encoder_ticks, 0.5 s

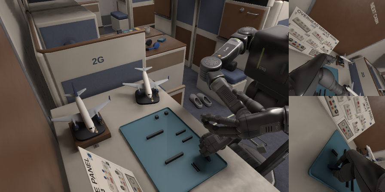R joints 82 -14 -96 67 -142 91 -105, 517 130 25, 7 -30 -95, 100 5 6, 0, tips 15 36 124, 16 56 125, 6 44 73, -10 40 65, -21 39 59. L joints 64 35 -13 87 80 -76 78, 592 195 365, 7 -98 -16, -93 -13 34, 96, tips 15 12 123, 21 -106 124, 4 -106 125, -13 -107 122, -28 -104 102. Torso joints 275. Base. Camera 928 464 694, -31 -73 -60, -91 41 -3
2981,1893,956,2808,434,3083,858,0,15,36,124,16,56,125,6,44,73,-10,40,65,-21,39,59,2771,2446,1904,3043,2964,1181,2937,96,15,12,123,21,-106,124,4,-106,125,-13,-107,122,-28,-104,102,275,0,0,2048

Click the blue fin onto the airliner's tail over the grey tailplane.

3019,1910,979,2844,461,3112,848,0,16,50,120,18,44,121,7,44,68,-10,40,59,-20,40,54,2771,2446,1904,3044,2964,1180,2938,96,15,12,123,21,-106,124,4,-106,125,-13,-107,122,-28,-104,102,275,0,0,2048
